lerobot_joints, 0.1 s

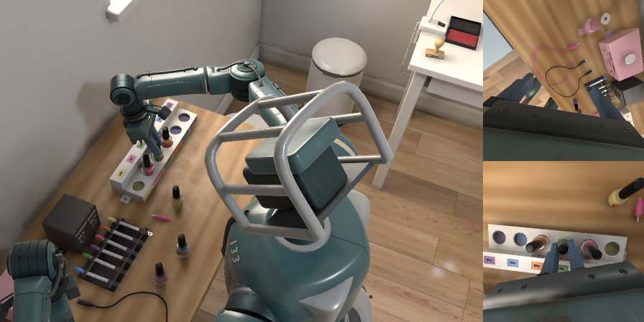R joints 78 46 -83 74 87 -104 -166, 484 -328 73, -31 -8 -95, -26 96 0, 18. L joints 110 56 -92 116 -73 98 -74, 388 228 244, -1 -1 -100, 71 -70 0, 110. Torso joints 364. Base. Camera -20 518 1234, 19 -60 -78, -94 -35 5
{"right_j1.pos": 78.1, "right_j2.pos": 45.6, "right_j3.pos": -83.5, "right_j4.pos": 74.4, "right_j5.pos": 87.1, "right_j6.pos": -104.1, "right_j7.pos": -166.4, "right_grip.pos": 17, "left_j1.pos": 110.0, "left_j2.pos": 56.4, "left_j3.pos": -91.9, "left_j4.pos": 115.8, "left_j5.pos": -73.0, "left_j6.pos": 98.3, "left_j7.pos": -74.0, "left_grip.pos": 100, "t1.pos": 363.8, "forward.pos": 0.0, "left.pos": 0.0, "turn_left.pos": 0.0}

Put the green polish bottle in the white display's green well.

{"right_j1.pos": 78.0, "right_j2.pos": 45.6, "right_j3.pos": -83.5, "right_j4.pos": 74.4, "right_j5.pos": 87.0, "right_j6.pos": -104.0, "right_j7.pos": -166.4, "right_grip.pos": 28, "left_j1.pos": 110.0, "left_j2.pos": 56.4, "left_j3.pos": -91.9, "left_j4.pos": 115.7, "left_j5.pos": -73.0, "left_j6.pos": 98.4, "left_j7.pos": -74.0, "left_grip.pos": 100, "t1.pos": 363.8, "forward.pos": 0.0, "left.pos": 0.0, "turn_left.pos": 0.0}
